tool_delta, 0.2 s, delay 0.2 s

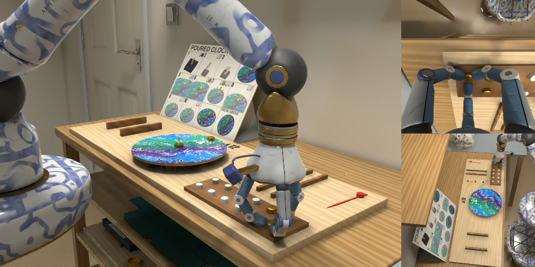R 115 329 581, -1 100 0, -11 0 99, 14, tips 0 -15 132, 13 8 132, -13 8 132. Base. Camera 355, 0 28 96, 100 1 0

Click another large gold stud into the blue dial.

R502504480500500500486t500510493i485491489m514492489 B500500500
